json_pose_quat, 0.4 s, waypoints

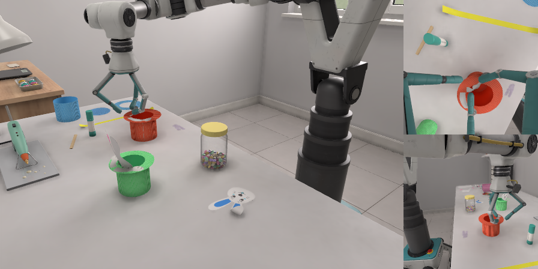R 550 -300 57, 0 0 -100, -98 19 0, 38, tips 0 -26 167, 22 12 167, -22 13 168. Base. Camera 816 581 413, -46 -78 -42, -86 51 0
{"arm": {"position": [0.550, -0.300, 0.057], "rotation": [0.001, 0.636, -0.772, 0.000], "gripper": 0.038, "thumb": [0.000, -0.026, 0.167], "index": [0.022, 0.012, 0.167], "middle": [-0.022, 0.013, 0.168]}, "base": [0.000, 0.000, 0.000]}

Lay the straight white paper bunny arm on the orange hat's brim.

{"arm": {"position": [0.549, -0.300, 0.076], "thumb": [0.000, -0.025, 0.167], "middle": [-0.022, 0.013, 0.167]}}
